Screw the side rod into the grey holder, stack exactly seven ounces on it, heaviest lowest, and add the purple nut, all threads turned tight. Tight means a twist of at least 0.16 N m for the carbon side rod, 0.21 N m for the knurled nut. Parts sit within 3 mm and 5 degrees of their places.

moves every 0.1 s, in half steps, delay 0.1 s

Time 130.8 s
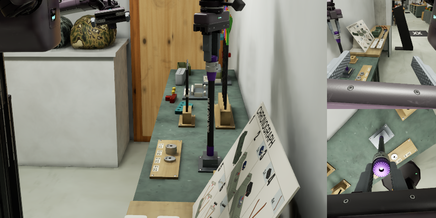C517 R532562584501600500432500427028e459483563 L453546679510507401401514491110e366546761

R492500490500558500500e505500508
R492500490499554502500e502500508
R492500490499556502500e505504508
R492500490499556502500e506508506
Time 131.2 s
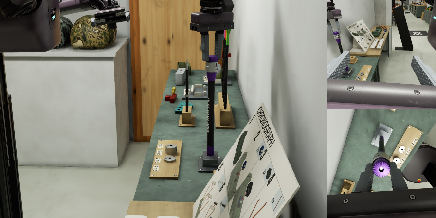C517 R533562584500600500408501460029e459483563 L453546679510507401401514491110e366546761

R491500492499556502500e505504508
R490500494499556502500e504502509
R490500494499554502500e506506509
R490500494499552502500e508506510
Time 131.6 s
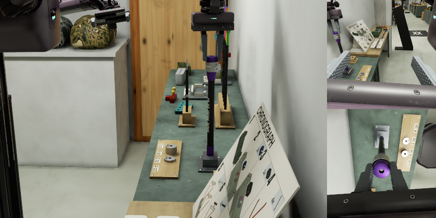C517 R533562584501600500400501499029e459483563 L453546679510507401401514491110e366546761

R492500495499540502500e506506509
Re505506508
hold
hold
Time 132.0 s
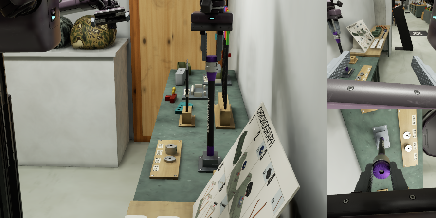C517 R532562583500600500402501519029e460483563 L453546679510507401401514491110e366546761

R497498498500500500500
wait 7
R497500498500500500527
hold
hold
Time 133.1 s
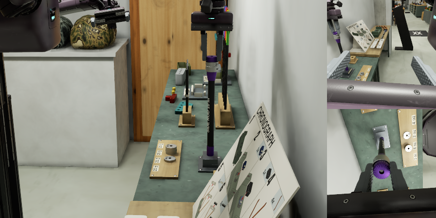C517 R533562583500600500402500519029e460483564 L453546679510507401401514491110e366546761

hold
hold
hold
R497498498500500500505
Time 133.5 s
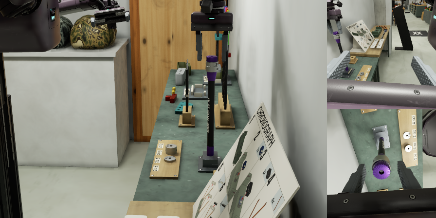C517 R533562583500600500402500519056e460484564 L453546679510507401401514491110e366546761

R494492498500502496500
R491484499501504491512
R485474498499502483500
R479468496498502473509
